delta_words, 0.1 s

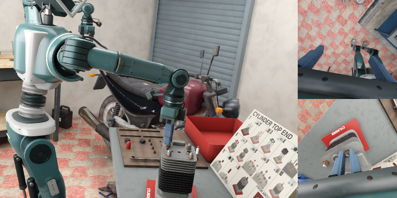R 108 386 962, 0 100 0, 32 0 95, 12. L -335 222 1822, 0 100 0, 57 0 -82, 110. Base. Camera 592, 3 26 97, 99 -12 0

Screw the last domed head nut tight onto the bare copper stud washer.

R ccw 2 open 10 L right 0 B500500500
